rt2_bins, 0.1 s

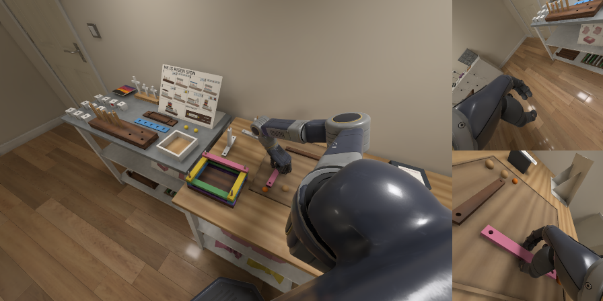R 363 -523 25, 0 0 -100, -93 -38 0, 32, tips 15 24 124, 23 70 126, 6 70 125, -10 40 66, -21 40 59. L 386 410 251, 0 0 -100, -99 -17 0, 32, tips 15 -23 124, 23 -70 125, 7 -70 125, -10 -40 66, -22 -39 59. Base. Head -34 46. Camera 99 -46 651, 57 -39 -72, -56 -83 0

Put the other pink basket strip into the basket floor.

0 128 128 127 128 128 128 170 128 128 128 128 128 128 128 128 128 128 128 128 128 128 128 128 128 128 128 128 128 169 128 128 128 128 128 128 128 128 128 128 128 128 128 128 128 128 128 128 128 128
